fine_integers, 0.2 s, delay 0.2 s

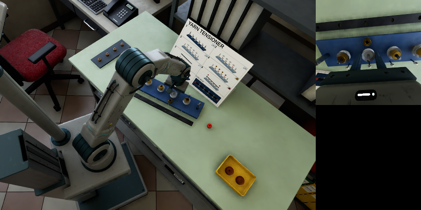R 535 156 58, 0 0 -100, -60 80 0, 38. Base. Camera 145 -299 1040, 25 38 -89, 90 -42 7
53548,15572,5792,10007,-29758,13,3800,0,0,0

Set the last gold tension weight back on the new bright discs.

53505,15539,5846,10006,-29763,11,5200,2,1,-4
